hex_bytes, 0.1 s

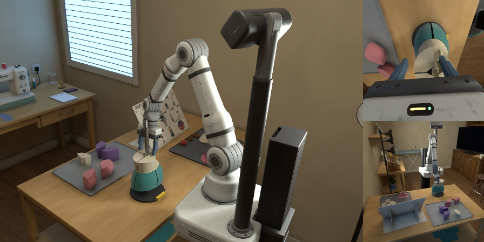R -135 765 1313, -10 99 -14, 82 0 -57, 74. Base. Camera 977, 2 42 91, 100 -4 0

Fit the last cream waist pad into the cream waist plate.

8037FF7DA800800800531800800800
